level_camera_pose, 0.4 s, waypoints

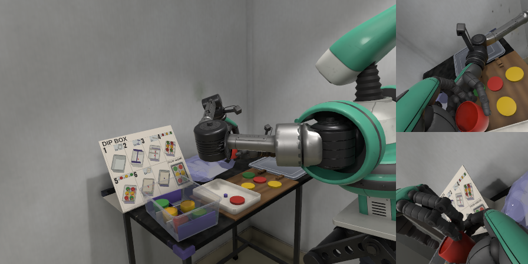R 123 383 1136, -63 -1 -77, -77 -1 63, 46, tips 15 16 124, 23 77 125, 6 75 125, -10 43 56, -22 42 51. L 120 347 1132, 0 100 -1, -60 -1 -80, 67, tips 15 -6 124, 24 -88 125, 7 -88 125, -10 -40 66, -22 -39 59. Base. Camera 1341, -1 24 97, 100 5 0
R531596534437499423423499563046t500500500i500500500m500500500r500500500l500500500 L530587533500600499440499420067t500500500i500500500m500500500r500500500l500500500 B500500500

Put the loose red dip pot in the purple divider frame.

R531596534436500423423499564031t504540487i498480495m499480493r500499500 L530589533500600500440500420067t499500500i500499500 B500499500
